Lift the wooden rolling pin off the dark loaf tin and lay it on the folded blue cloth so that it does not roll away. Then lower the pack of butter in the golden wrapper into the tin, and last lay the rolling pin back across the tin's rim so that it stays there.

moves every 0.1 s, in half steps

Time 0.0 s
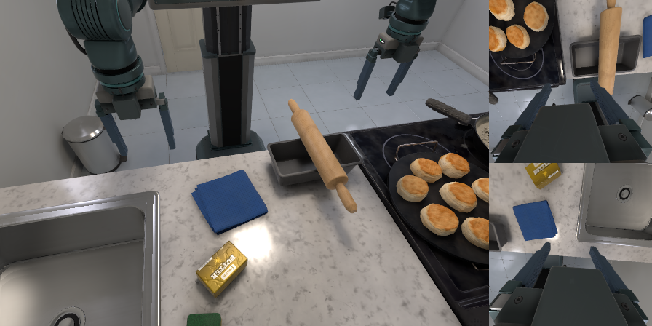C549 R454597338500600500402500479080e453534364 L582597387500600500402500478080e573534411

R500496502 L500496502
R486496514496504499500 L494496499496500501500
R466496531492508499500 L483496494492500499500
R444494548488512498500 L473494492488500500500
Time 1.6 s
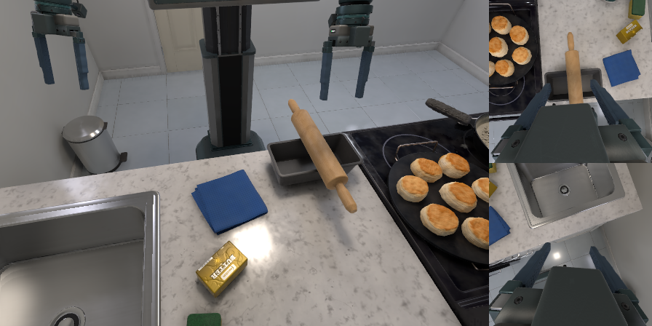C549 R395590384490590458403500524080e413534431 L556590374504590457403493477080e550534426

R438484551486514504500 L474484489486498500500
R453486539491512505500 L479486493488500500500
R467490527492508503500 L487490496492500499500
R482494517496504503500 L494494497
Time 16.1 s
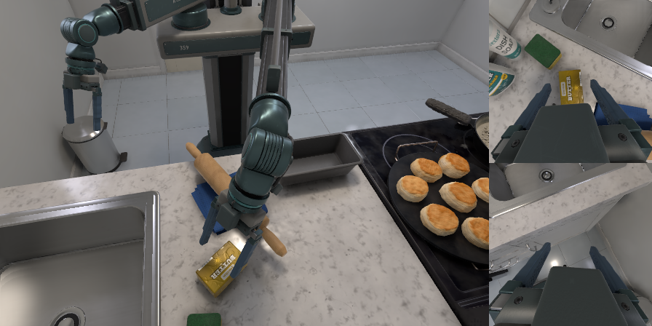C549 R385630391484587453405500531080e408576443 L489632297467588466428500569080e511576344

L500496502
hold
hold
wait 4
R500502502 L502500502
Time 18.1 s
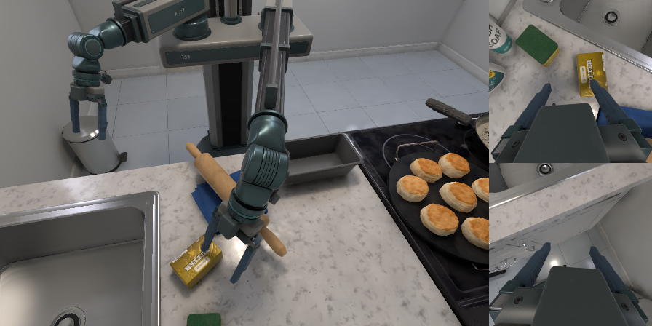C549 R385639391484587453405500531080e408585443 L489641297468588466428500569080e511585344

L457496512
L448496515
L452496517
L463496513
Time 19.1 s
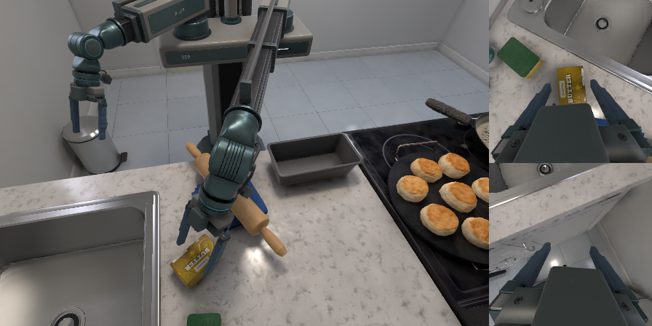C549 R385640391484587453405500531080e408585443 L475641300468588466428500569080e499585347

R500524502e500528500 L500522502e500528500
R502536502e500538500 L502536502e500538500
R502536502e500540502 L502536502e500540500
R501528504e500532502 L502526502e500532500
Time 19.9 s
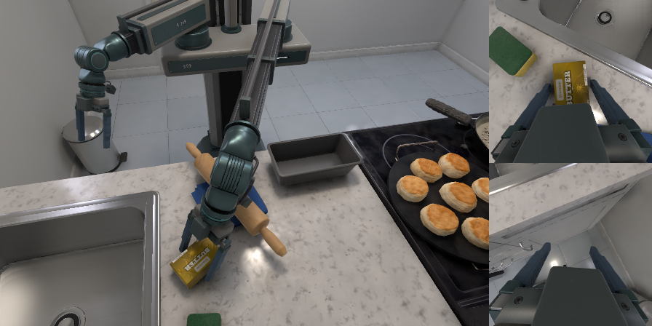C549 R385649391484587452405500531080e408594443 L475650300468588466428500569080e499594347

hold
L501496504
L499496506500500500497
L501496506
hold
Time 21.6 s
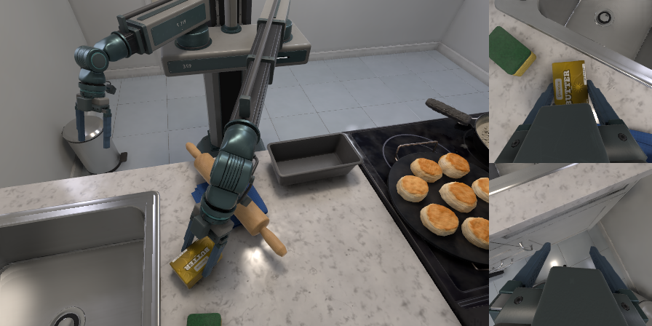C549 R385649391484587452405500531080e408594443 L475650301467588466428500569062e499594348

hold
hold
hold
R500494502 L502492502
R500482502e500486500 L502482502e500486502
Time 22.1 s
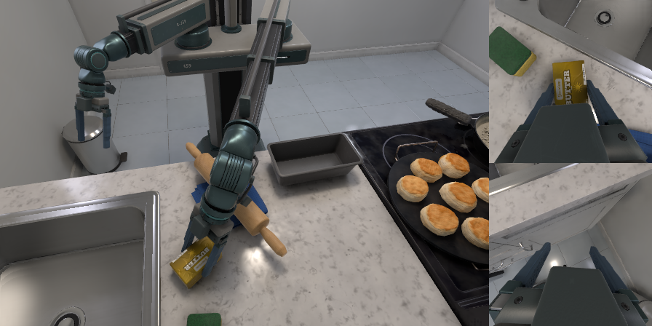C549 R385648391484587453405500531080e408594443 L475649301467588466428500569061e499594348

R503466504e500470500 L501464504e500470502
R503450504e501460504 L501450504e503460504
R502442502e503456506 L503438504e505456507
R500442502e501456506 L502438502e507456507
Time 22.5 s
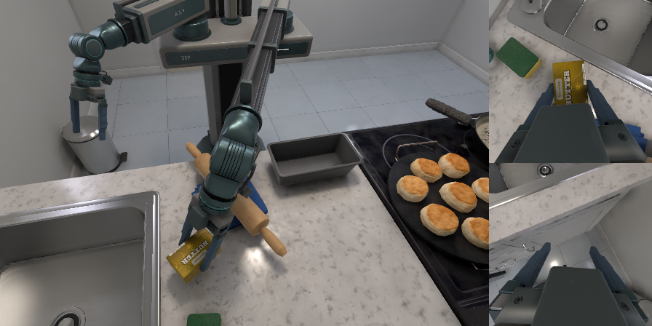C549 R385638391484586451405500531080e408586444 L475639301466587465428500569061e499586348

R501442504e501458506 L502440502e505458503
R500446502e500458502 L502444502e502458502
R502446502e500458500 L503444504e500458502
R502446502e500458500 L503446504e500458502
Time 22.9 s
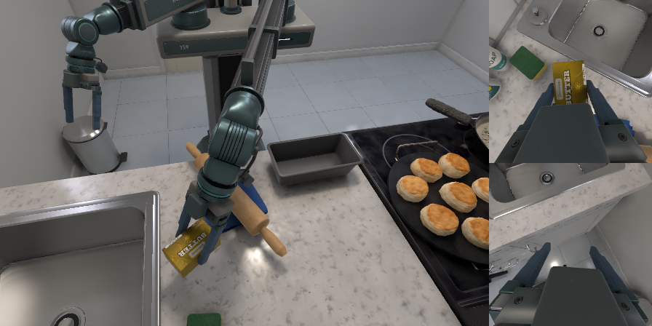C549 R385630391484586451405500531080e408575444 L475631301466587465428500569061e500575349

R503454504e497458496 L501452504e495458497
R500470502e497470494 L500468502502500498500e495470495
R500488502
hold
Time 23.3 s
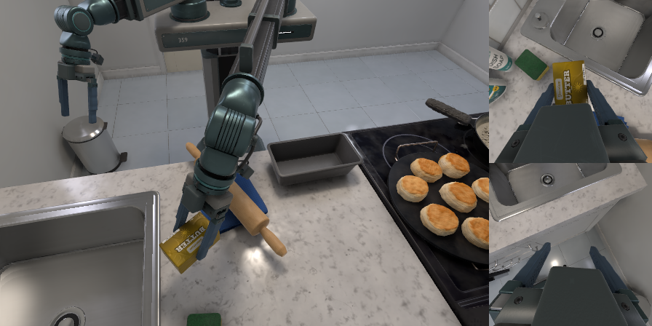C549 R385624391484587453405500531080e408569443 L475625301467588466428500569061e499569348

hold
hold
L523494523500504500500
L547494546500510500500
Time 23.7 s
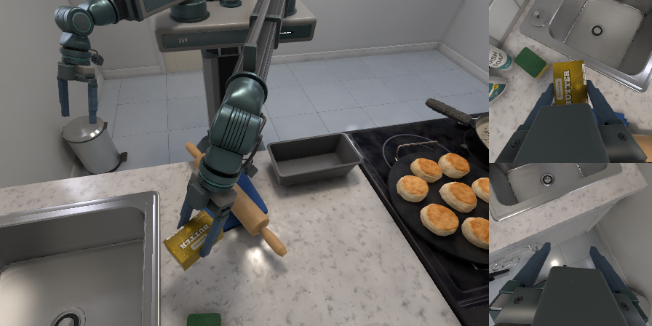C549 R385624391484587453405500531080e408569443 L476625302467588466429500570061e501569349

L565494564500514500500
L573494573500516500500
L577494576500516500500
L577496576500516500500
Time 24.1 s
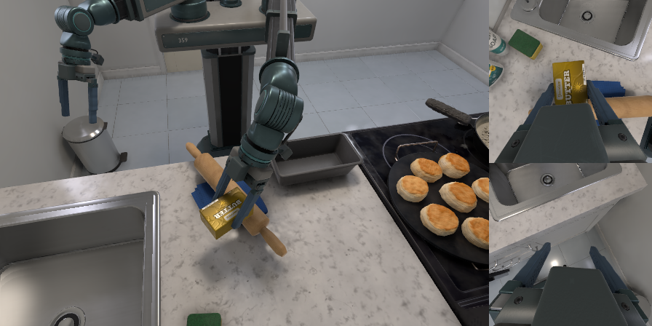C549 R385624391484587453405500531080e408569443 L494625320463588471438500579061e516569362

L577496574500516500500
L577496574500516500500
L577496576500516500500
L577496576500516500500
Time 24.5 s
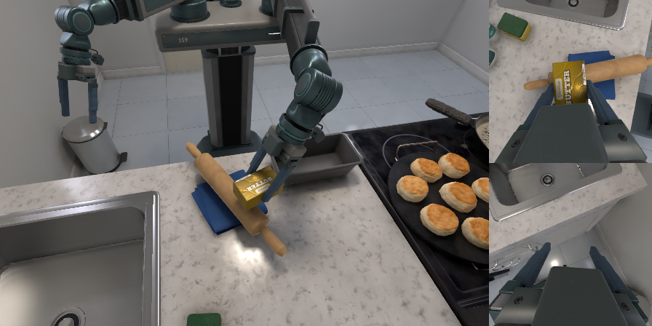C549 R385624391484587453405500531080e408569443 L508625334459588475448500585061e533569376

L577496574500518500500
L577496574500518500500
L577498576500516500500
L575498576500516500500
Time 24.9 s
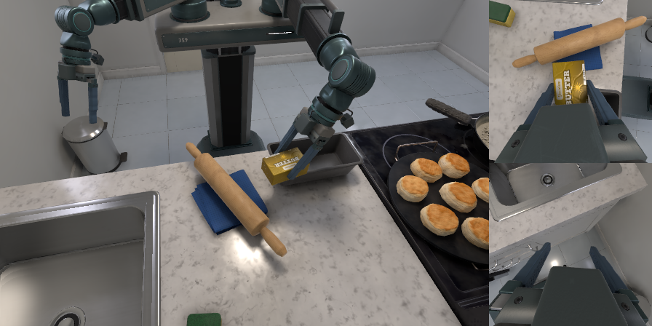C549 R385624391484587453405500531080e408569443 L527624353456588481461500592061e549569389

L575496574500516500500
L575498572500516500500
L568498567500514498500
L559498558500512500500
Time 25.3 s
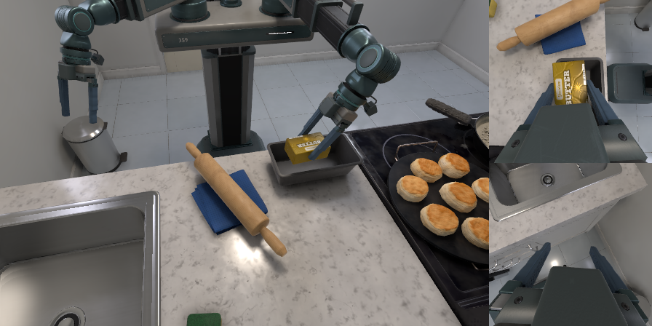C549 R385624391484587453405500531080e408569443 L541625366455588485470501596061e563569401

L547496546502510500500
L535498535500508500500
L521498523500506500500
L510498515
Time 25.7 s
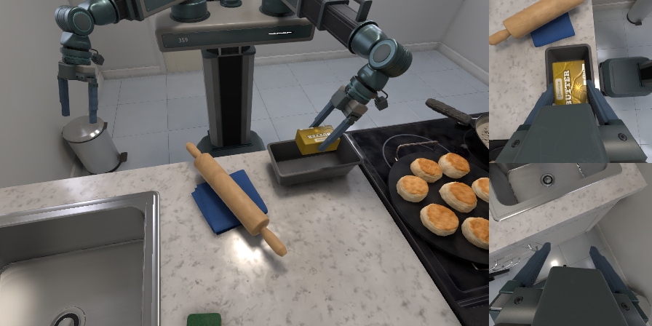C549 R385624391484587453405500531080e408569443 L549624375454588489477500597061e570569406

L505498505
hold
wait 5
R500502502 L500502502
R500512502e500516500 L500512502e498516500
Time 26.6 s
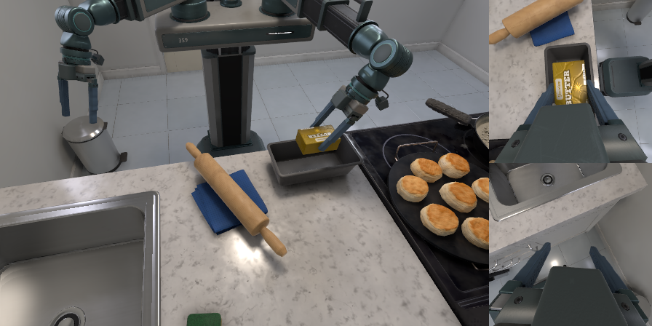C549 R385624391484587453405500531080e408570443 L550625375454588489477500597061e571570406

R500528502e500530500 L500528502e498530500
R500542502e498540498 L500542502e496540501
R500552502e497544494 L500552502e494544499
R500552502e497544494 L500552502500500500500e494544499
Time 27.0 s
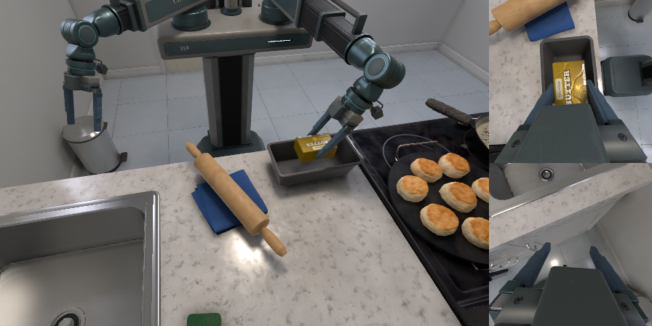C549 R385633391485587453405500531080e408578442 L550633375455588489477500597061e570578406

R500552502e497542496 L501552504e494542501
R501548504e500542500 L501548504e498542502
R500546502e500542500 L500546502e500542500
R500544502e500542502 L500544502e502542500
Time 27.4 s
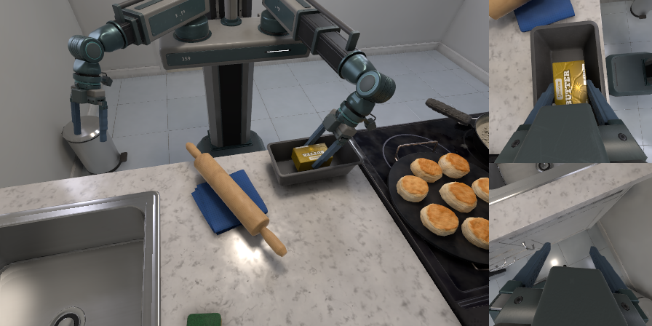C549 R385642392485587454405500531080e408588442 L550643375455589490477500597061e570588406

R500536502e503542508 L500536502e506542501
R500520502e501526506 L500520502e504526501
hold
hold
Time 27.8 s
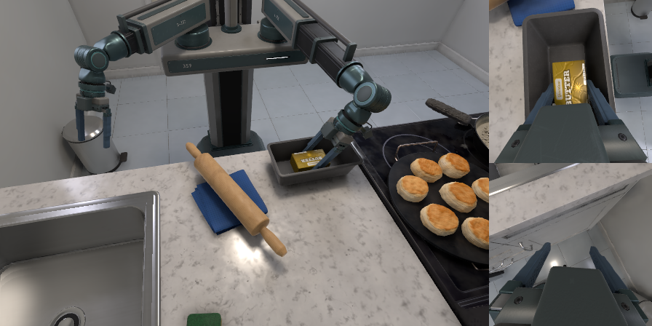C549 R385648391484587452405500531080e408594443 L550649375454588489477500597061e570594406

L500498502500500500507
hold
hold
hold
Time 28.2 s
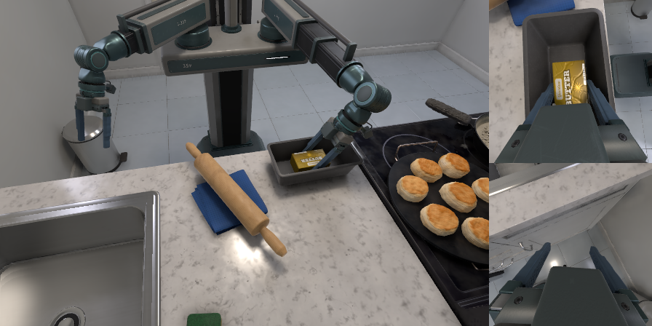C549 R385648391484587453405500531080e408594443 L550649375454588489477500597062e570594406

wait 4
R500496502 L501496504
R500486502e500490502 L501486504e500490502
R501468504e500472502 L500470502e500472500
R501454504e501460504 L500454502e502460500
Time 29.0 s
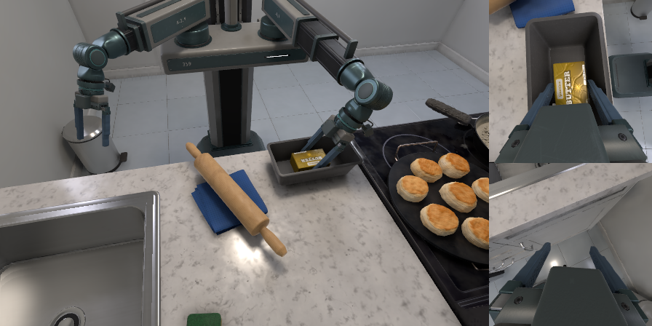C549 R385645391484587452405500531080e408591443 L550646375454588489477500597068e570591406

R500446502e501456506 L500446502e504456501
R500442502e503456508 L500444502e506456501
R500444502e501458506 L500446502e504458501
R500454502e498458498 L500454502e498458500
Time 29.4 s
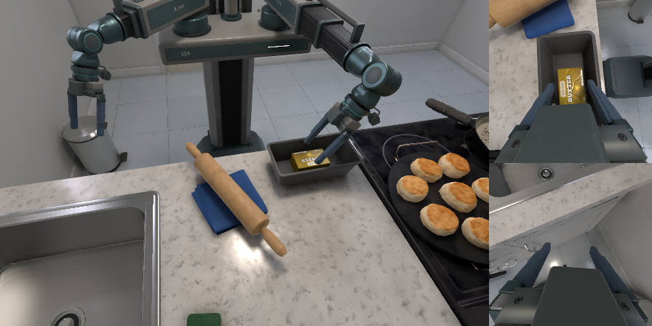C549 R385636392484586451405500531080e408581444 L550637375453587489477500597068e571581406

R500468502e497468494 L500468502e494468499
hold
hold
hold
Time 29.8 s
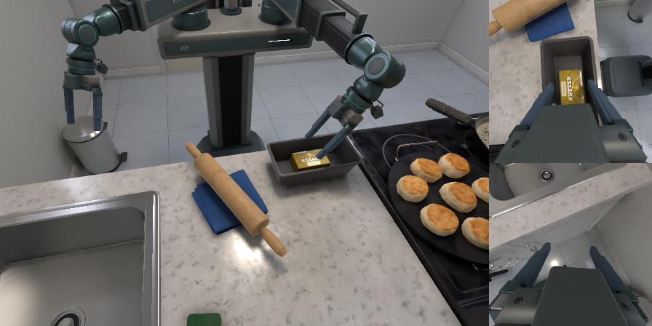C549 R385631392484587452405500531080e408576443 L550632375454588489477500597068e570576406

hold
hold
L491498495500490500512
L478498489500480500500
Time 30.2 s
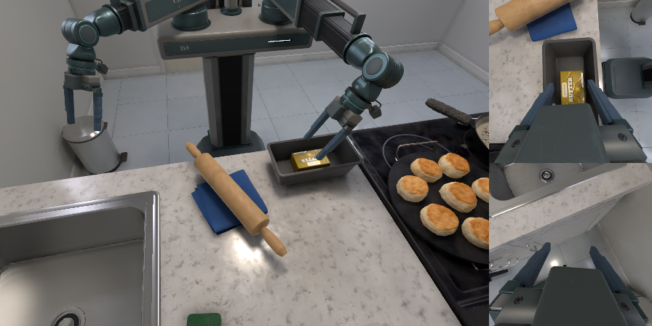C549 R385631392484587452405500531080e408577443 L548632374455588487472500596068e569577406

L470498486500472500500
L465496483500466502500
L465496481500464502500
L463496481500466502500
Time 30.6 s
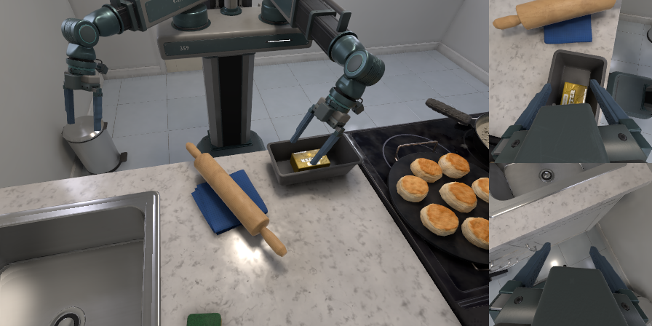C549 R385631392484587452405500531080e408577443 L541632369459588476449499586080e561577409

L463496481500466502500
L465496481500464502500
L467498480500464502500
L465498481500464502500
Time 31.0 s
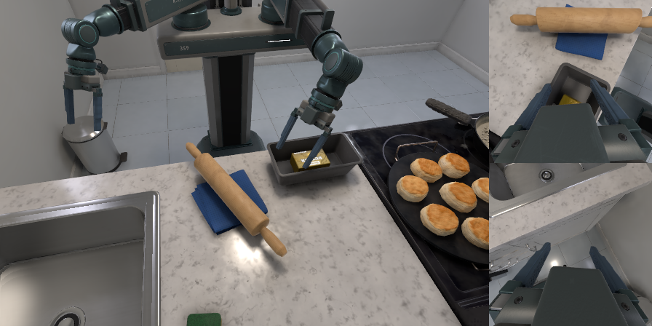C549 R385631392484587452405500531080e408577443 L533632364466588467427498569080e551577411

L465496483500466502500
L465496483500466502500
L467496482500464502500
L465496483500464502500
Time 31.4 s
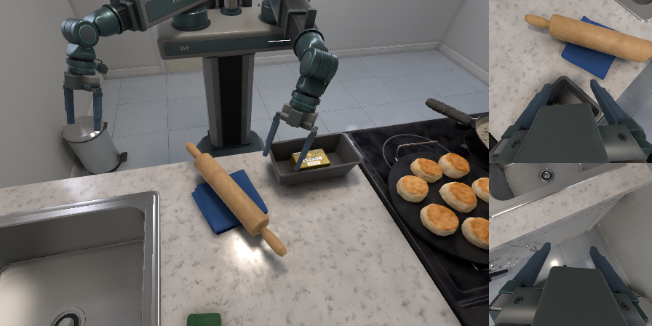C549 R385631392484587452405500531080e408577443 L525631360475587459411496546080e540577412

L465496483500466502500
L467496482500464502500
L467496482498464500500
L467496482498466500500
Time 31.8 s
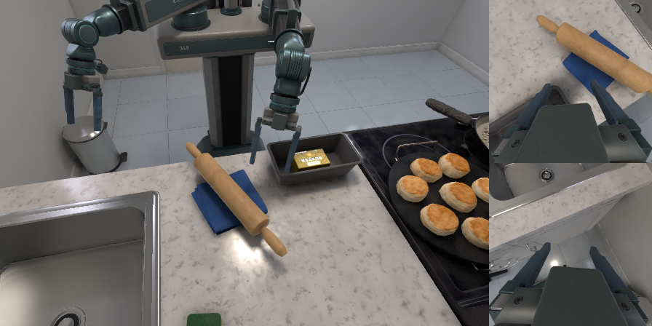C549 R385631392484587452405500531080e408577443 L517631355486587453402496521080e528577411

L467496482500466502500
L467498482500464502500
L468496484498464502500
L468496484498464502500
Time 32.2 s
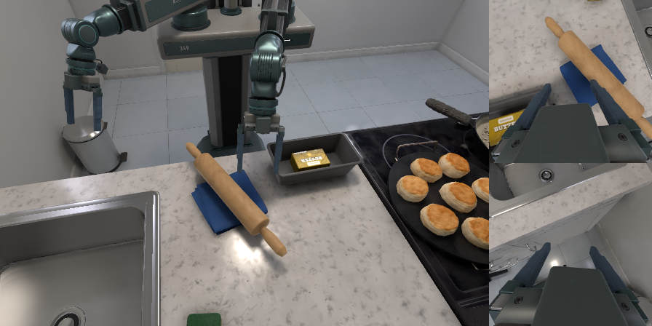C549 R385631392484587452405500531080e408577443 L509631351498587450400494494080e516577408

L468496484498464502500
L468496484498464502500
L468498486498464502500
L468498486500464502500
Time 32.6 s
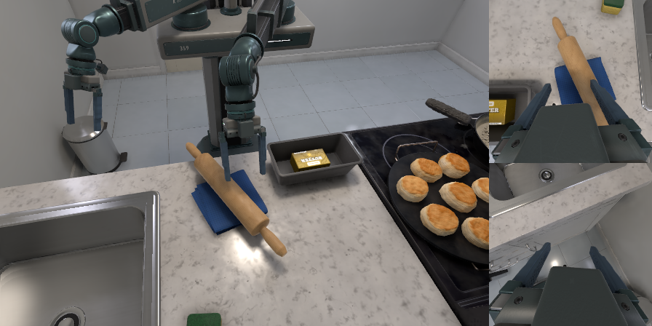C549 R385631392484587452405500531080e408577443 L502631347511587451406493467080e502577404

L470496486498466500500
L470496486498466500500
L472496488498470502500
L476498489498474502500
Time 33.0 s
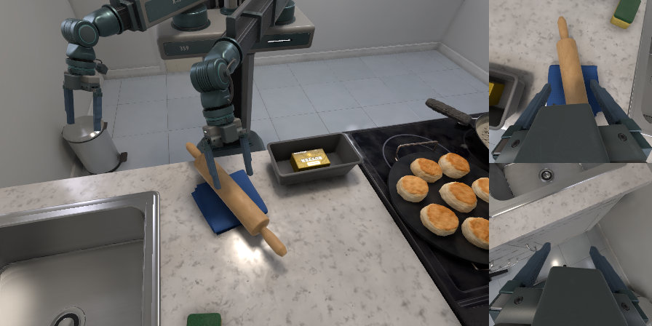C549 R385631392484587452405500531080e408577443 L495631344522586454417492445080e490577398

L483498494500482500500
L490496497500488500500
hold
hold
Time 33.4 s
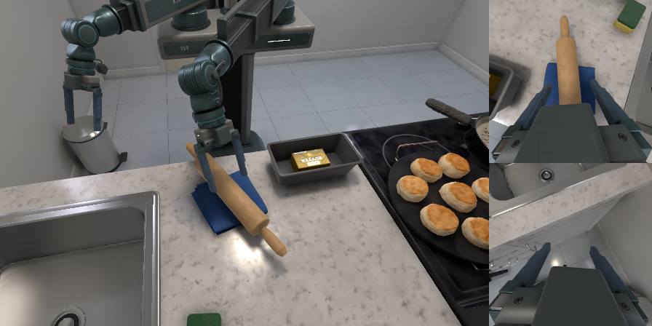C549 R385631392484587452405500531080e408577443 L493631343525586456422492439080e485577395

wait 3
L502498502
hold
L502496502
hold
hold
R502502502 L502502502
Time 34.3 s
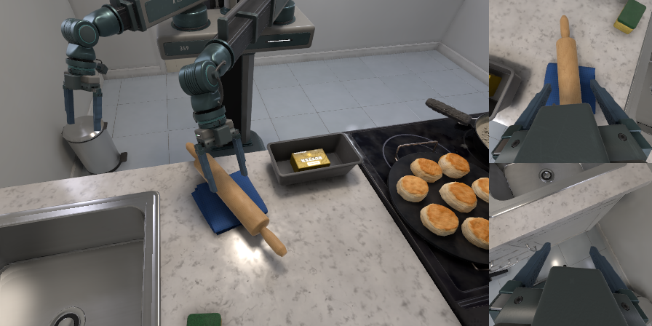C549 R385631392484587452405500531080e408577443 L493631343525586456421492439080e485577395

R502514502e500518500 L502514502e500518500
R500530502e498532498 L502530502e500532500
R500544502e497540496 L500544502e500540498
R502550502e497544494 L500550502e501544496
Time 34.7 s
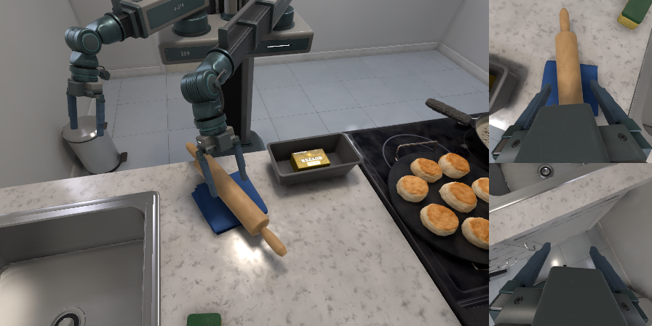C549 R385636392485587453405500531080e408583443 L493636343525586456421492439080e485583395

R502548502e497544496 L502548502e501544496
R500542502e500542502 L503542504e500542502
R500526502e501534506 L501526504e497534506
R502508502e501514504 L500508502e496514503
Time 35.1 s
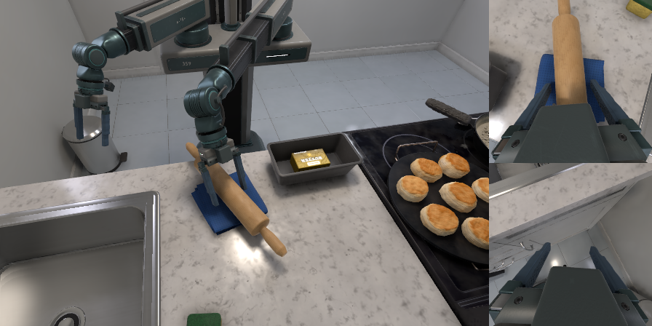C549 R385647391484587453405500531080e408592443 L493646343525586456421492439080e485592395

hold
hold
hold
L502496502500500500460
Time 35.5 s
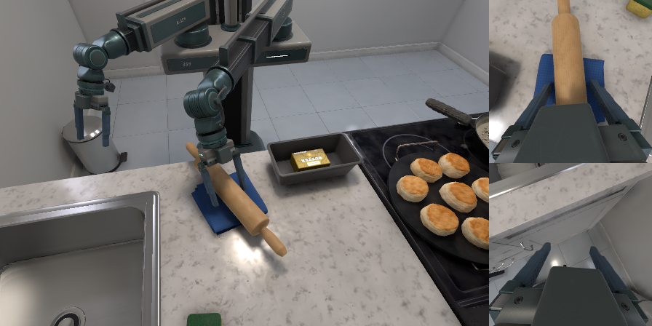C549 R385647391484587452405500531080e408592443 L493646343525586456421492439080e485592395

L502496502500500500460
L502498502500500500460
L501498504500500500460
L501496504498500500460
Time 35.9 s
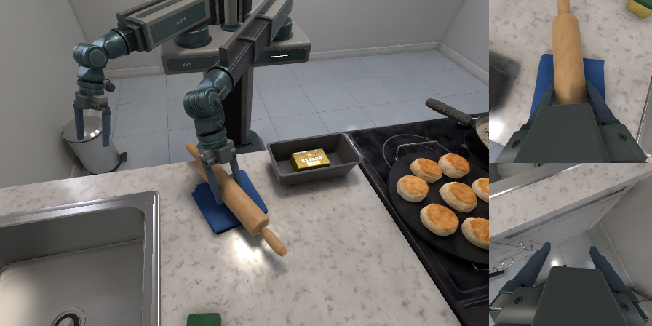C549 R385647391484587453405500531080e408592443 L493646343525586456421492439055e485592395

L501496504498500500490
L500496502500500500490
L500496502500500500490
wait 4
R500494502 L503494504
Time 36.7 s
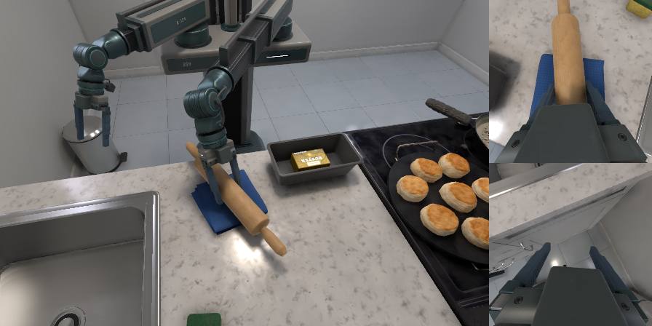C549 R385647391484587453405500531080e408592443 L493646343525586456421492439055e485592395

R500484502e498486502 L503484504e500486500
R501466504e500470502 L502466502e498470500
R503450504e501460504 L500450502e496460503
R503442504e503456508 L501438504e495456509
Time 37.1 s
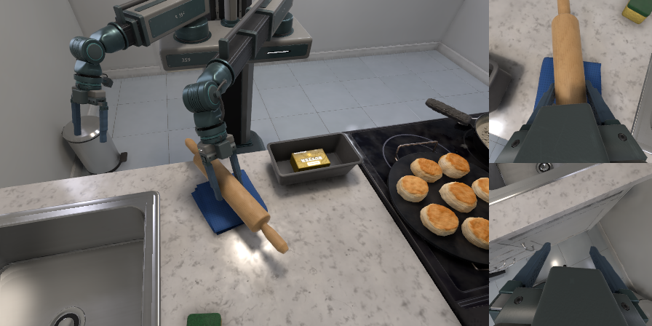C549 R385641391484586452405500531080e408586443 L493641342525586456421491439055e485586395

R503440504e503456508 L501436504e493456511
R501442504e501458504 L501440504e497458506
R500450502e498458498 L501448504e500458500
R500462502e497462492 L503462504e503462494
